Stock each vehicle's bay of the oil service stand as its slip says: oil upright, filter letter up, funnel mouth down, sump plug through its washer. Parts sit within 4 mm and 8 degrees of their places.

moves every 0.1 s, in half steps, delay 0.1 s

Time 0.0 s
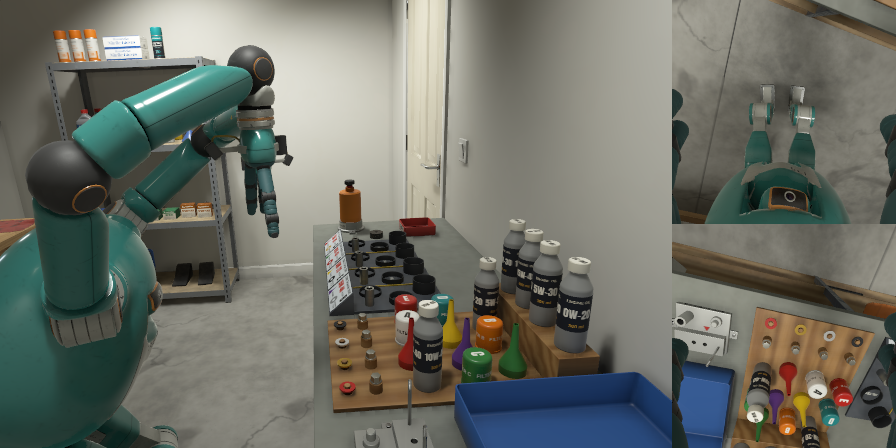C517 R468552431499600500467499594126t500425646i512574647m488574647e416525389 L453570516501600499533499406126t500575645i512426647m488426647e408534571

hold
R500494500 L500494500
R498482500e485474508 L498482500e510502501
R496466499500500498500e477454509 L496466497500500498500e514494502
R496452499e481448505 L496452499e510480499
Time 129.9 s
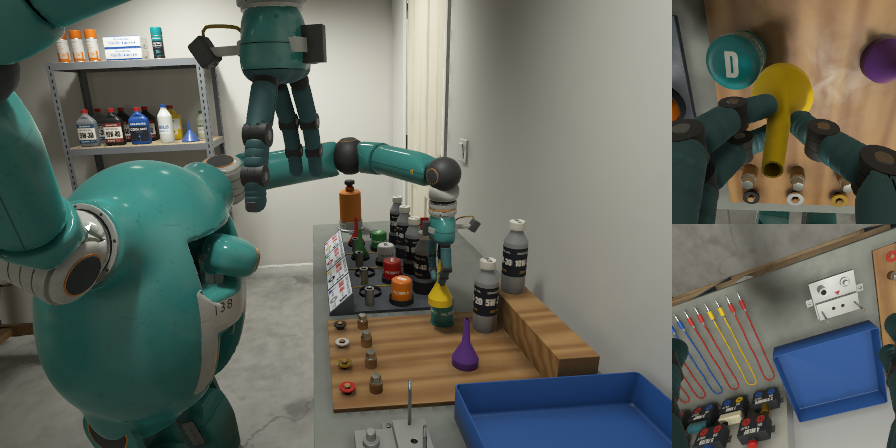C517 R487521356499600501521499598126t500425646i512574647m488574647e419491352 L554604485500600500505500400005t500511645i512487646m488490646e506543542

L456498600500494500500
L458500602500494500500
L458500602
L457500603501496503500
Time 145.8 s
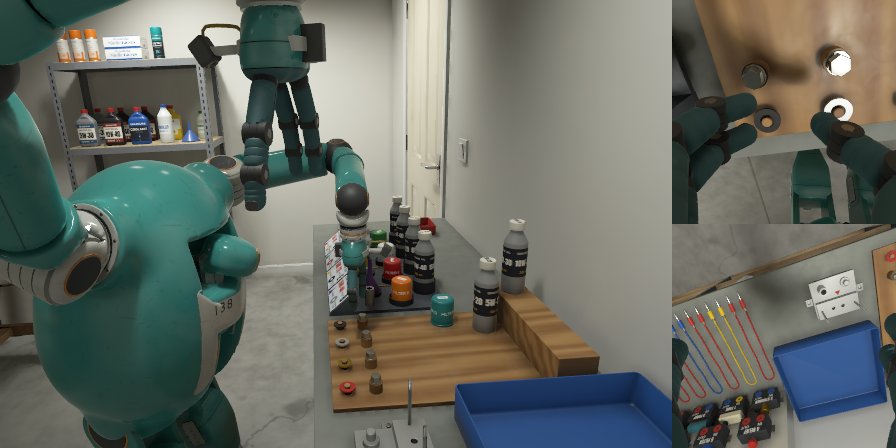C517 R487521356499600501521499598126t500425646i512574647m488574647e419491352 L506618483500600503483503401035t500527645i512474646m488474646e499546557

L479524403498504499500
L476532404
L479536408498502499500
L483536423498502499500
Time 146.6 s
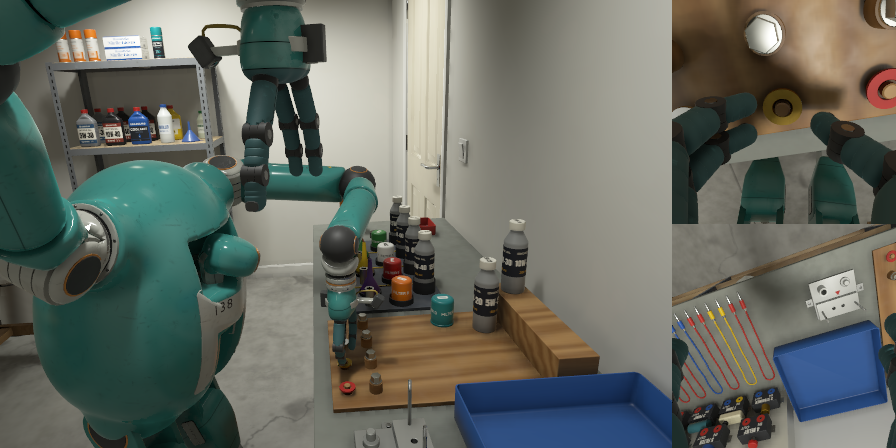C517 R487521356499600501521499598126t500425646i512574647m488574647e419491352 L500630452501600503481503402035t500527645i512474646m488474646e511560523

hold
hold
L500512500
L501524503
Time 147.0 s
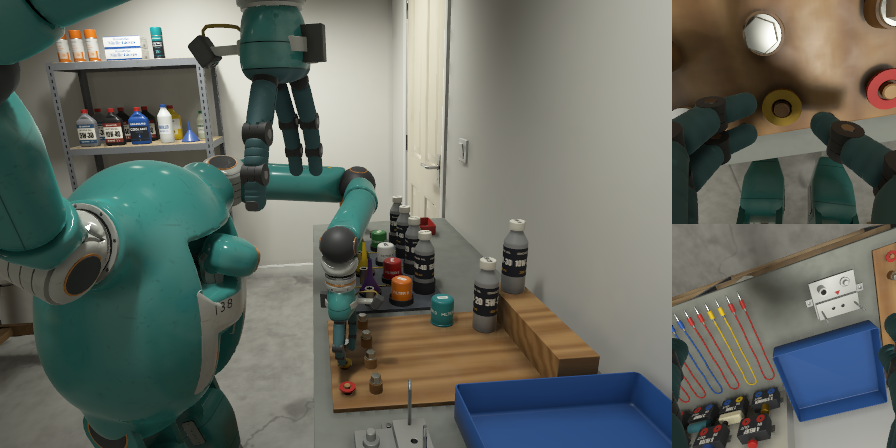C517 R487521356499600501521499598126t500425646i512574647m488574647e419491352 L500631452501600502481502402035t500527645i512474646m488474646e511560523

L501528503
L500522500
L500514500
hold
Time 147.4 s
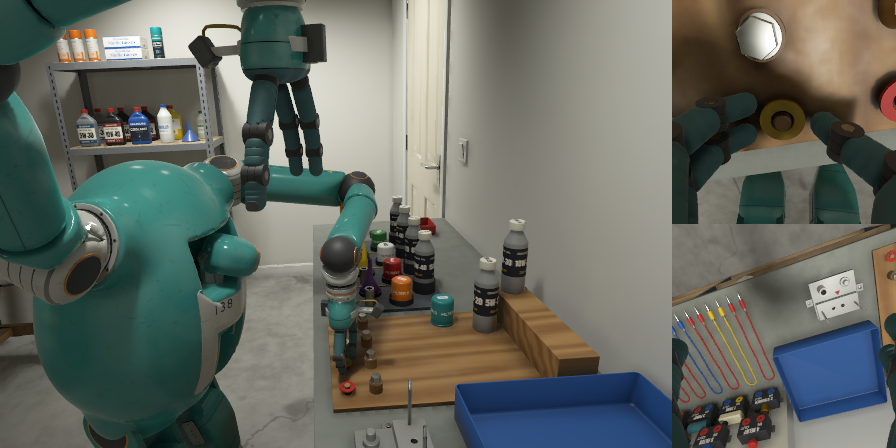C517 R487521356499600501521499598126t500425646i512574647m488574647e419491352 L500636452501600502481503402035t500527645i512474646m488474646e511563523

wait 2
Lt500496500i500505500m500505500
hold
Li500505500m500505500
Lt500496500i500505500m500505500
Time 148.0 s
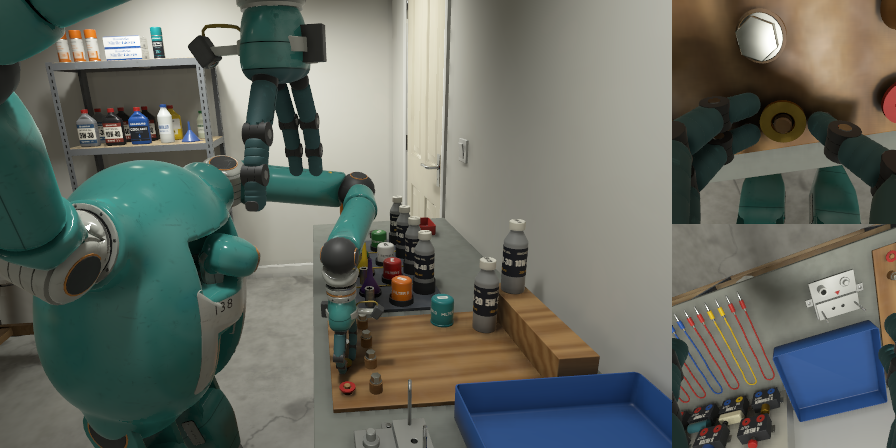C517 R487521356499600501521499598126t500425646i512574647m488574647e419491352 L500636452501600502481502402029t500524645i512477646m488477646e511564523

Li500505500m500505500
Lt500499500i500505500m500505500
Lt500499500i500501500m500501500
Lt500495499i500502499m500503499
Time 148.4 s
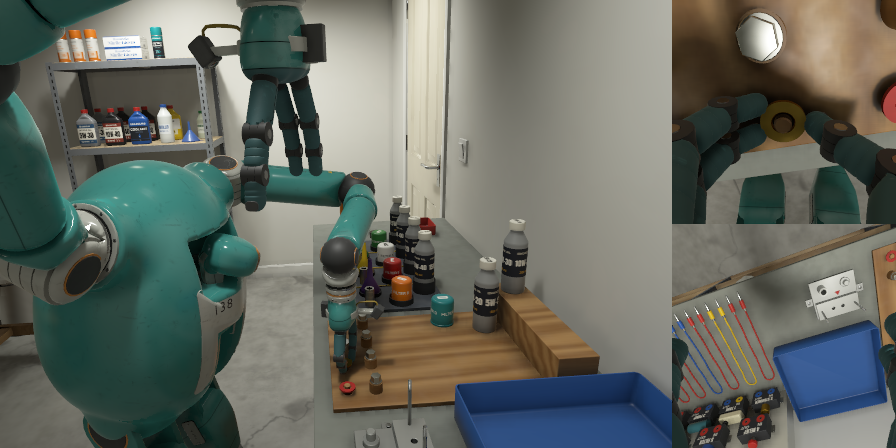C517 R487521356499600501521499598126t500425646i512574647m488574647e419491352 L500636452501600502481503402024t500523645i512482647m488481647e511564523

L500490500t500494498
L499470502t500493498i500504498m500504498
L502456518
L505456548499498502500
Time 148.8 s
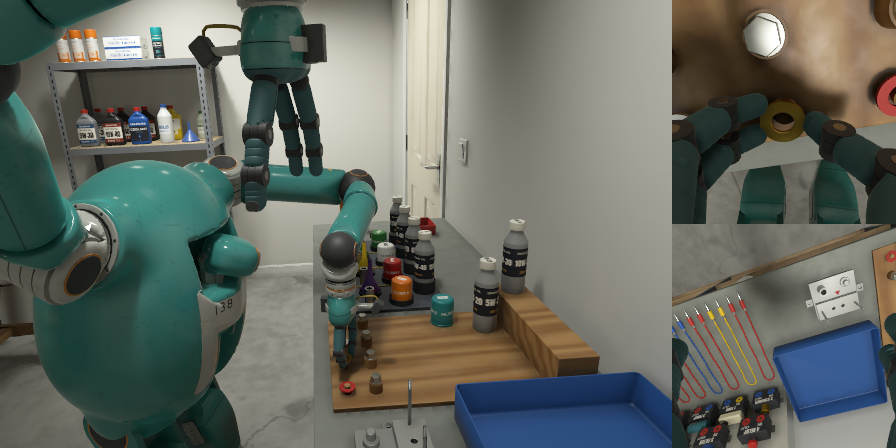C517 R487521356499600501521499598126t500425646i512574647m488574647e419491352 L500631454501600502481502402022t500521645i512481646m488481646e511560525

L507464578499492502500i500504499
L508470598500486500500e476462599
L509474608502484501500
L507478611502482501500
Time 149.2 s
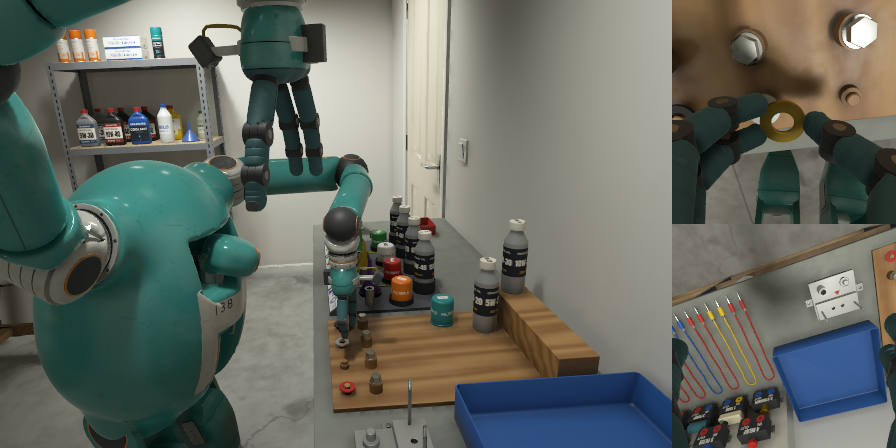C517 R487521356499600501521499598126t500425646i512574647m488574647e419492352 L501624470501600502488502401023t500521645i512481646m488481646e508555539

L507480611502482501500
L508484613502482501500
L510484614500482500500
L509482611500482500500
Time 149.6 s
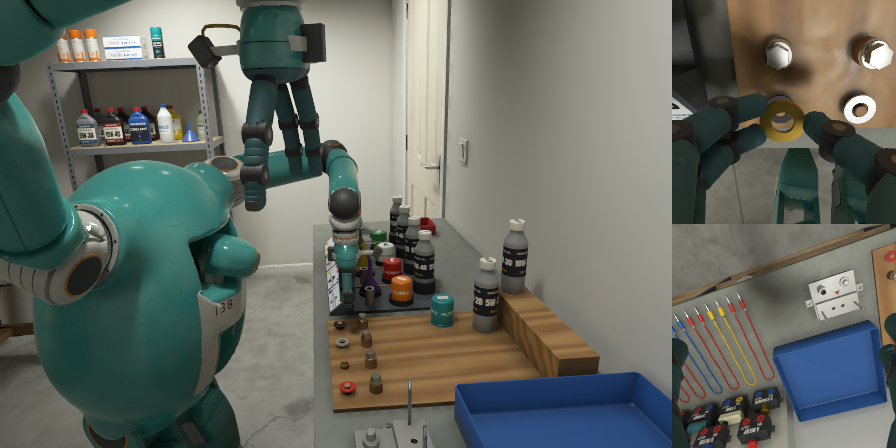C517 R487521356500600501521499598126t500425646i512574647m488574647e419492352 L503620494500600502501502400022t500521645i512481646m488481646e495548563

L508482613503480499500
L508482613503482499500
L507482614502482501500
L508482613502482501500
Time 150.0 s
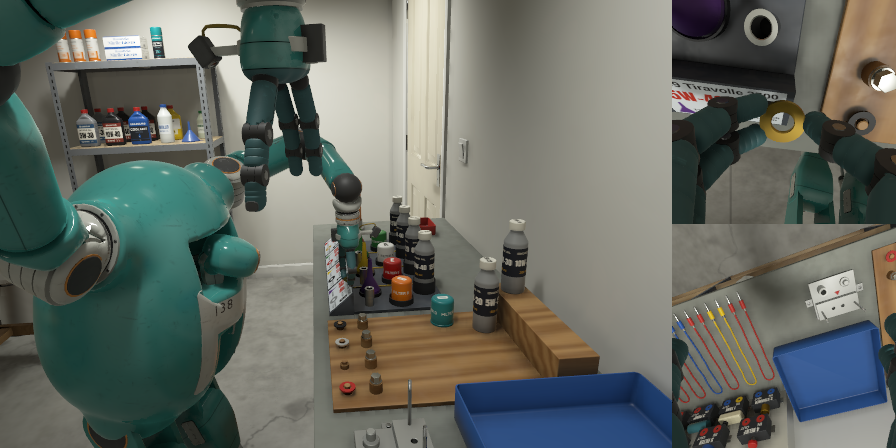C517 R487521356499600501521499598126t500425646i512574647m488574647e419492352 L504616518500600502515502401022t500521645i512481646m488481646e476539580

L508484613502482501500
L509484611500482500500
L508482613500482500500
L508482613503482499500
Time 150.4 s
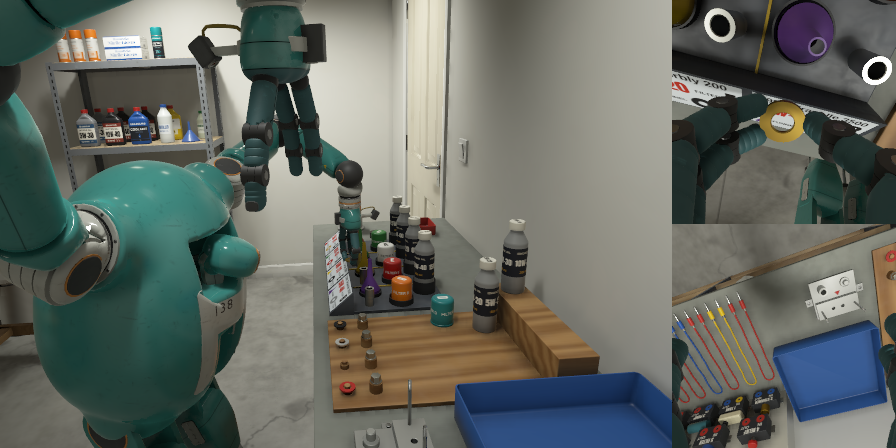C517 R487521356499600501521499598126t500425646i512574647m488574647e419492352 L506613542499600502528502404022t500521645i512481646m488481646e456530587

L507482611503482499500
L507484611500480500500e455486504
L508482613500480500500
L509482611502482501500
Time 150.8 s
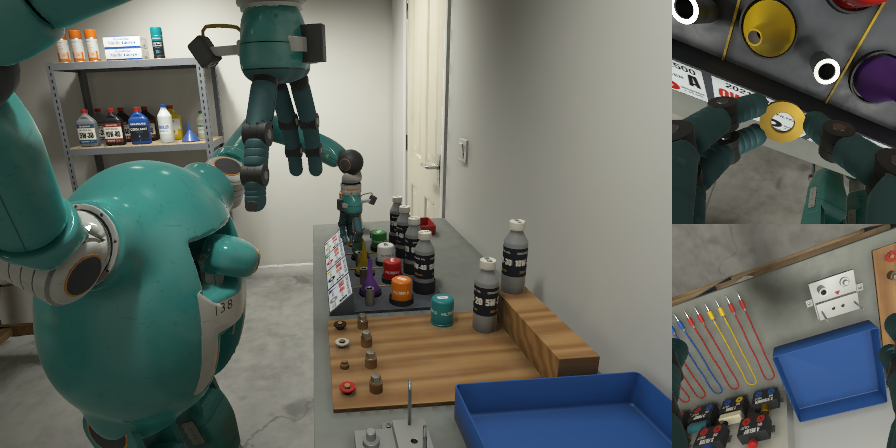C517 R487521356500600501521499598126t500425646i512574647m488574647e419492352 L508608569499600502543502410022t500521645i512481646m488481646e442524589

L507484611502482501500
L508484613503482499500
L508482613503482499500
L508484610500482500500
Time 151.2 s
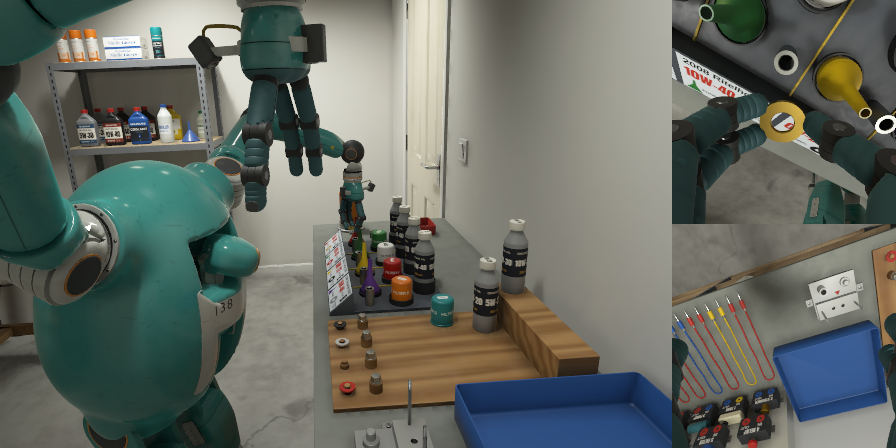C517 R487521356499600501521499598126t500425646i512574647m488574647e419492352 L510605590499600502553503415022t500521645i512481646m488481646e440523588

L508492613500482500500
L508504610502482501500
L507526600503484499500
L505556584501490498500
